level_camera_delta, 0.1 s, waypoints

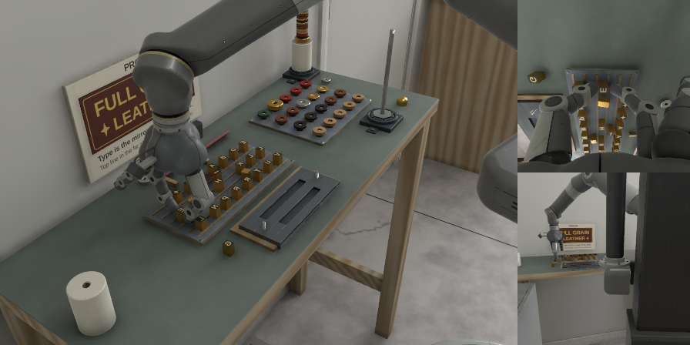R -160 590 748, -4 100 3, -80 -5 59, 20, tips 0 -23 176, 30 125 157, 0 21 179, -30 124 157. Base. Camera 631, -2 57 82, 100 3 0

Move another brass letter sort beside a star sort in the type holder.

R499499499500500500501t500500500i500499501m500499500r500500500
